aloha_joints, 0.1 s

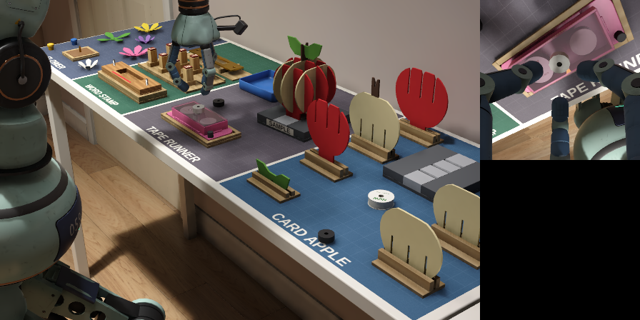R joints -42 5 125 -11 43 167, 258 236 97, -1 -1 -100, -46 -89 1, 37, tips 0 -26 147, 23 13 147, -23 13 147. Torso joints 162. Base. Camera 418 -1131 613, -5 89 -45, 100 4 -4
[-0.727, 0.088, 2.184, -0.195, 0.745, 2.906, 0.26, 0.000, -0.026, 0.147, 0.023, 0.013, 0.147, -0.023, 0.013, 0.147, 0.162, 0.000, 0.000, 0.000]

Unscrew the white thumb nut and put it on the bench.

[-0.727, 0.096, 2.189, -0.197, 0.731, 2.902, 0.26, 0.000, -0.027, 0.147, 0.023, 0.013, 0.147, -0.024, 0.014, 0.147, 0.162, 0.000, 0.000, 0.000]
